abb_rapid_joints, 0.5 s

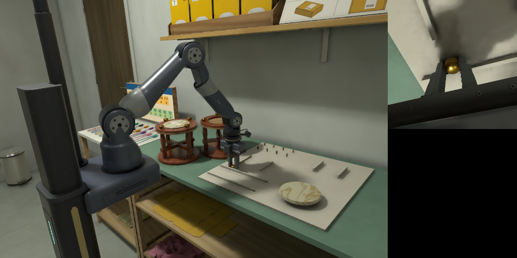R joints 19 61 82 0 37 -20, 519 -158 25, 0 0 -100, 0 -100 0, 25. Torso joints 574. Base. Camera -380 -884 583, 64 70 -31, 72 -69 -7
MoveAbsJ [19.1,60.8,81.7,0.2,37.4,-19.5], vmax, fine, tool0;
g_MoveTo 25.0;
Set_torso [574.1];
Set_base [0.0,0.0,0.0];

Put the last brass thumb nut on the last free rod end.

MoveAbsJ [18.6,54.6,82.1,0.2,43.2,-21.0], vmax, fine, tool0;
g_MoveTo 0.4;
Set_base [0.0,-0.1,0.0];
